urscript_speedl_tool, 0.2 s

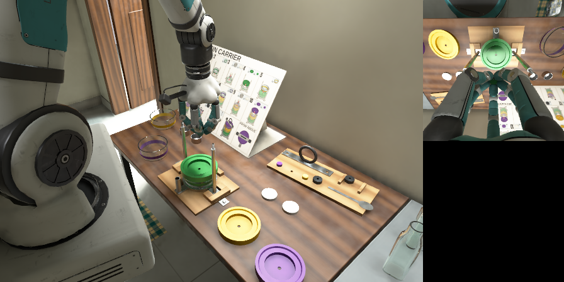R -38 432 679, 1 100 0, 27 0 96, 13, tips 0 -15 146, 14 -5 146, 8 12 146, -9 12 146, -14 -5 146. Base. Camera 1384, -2 57 82, 100 3 0

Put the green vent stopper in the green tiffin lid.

speedl(in_tool([0.046, -0.020, 0.098, -0.01, 0.03, -0.07]), a=5)
rq_move(255)
set_thumb([0.000, 0.000, 0.000])
set_index([0.000, 0.000, 0.000])
set_middle([0.000, 0.000, 0.000])
set_ring([0.000, 0.000, 0.000])
set_little([-0.005, 0.006, 0.003])
set_base([0.000, 0.000, 0.00])
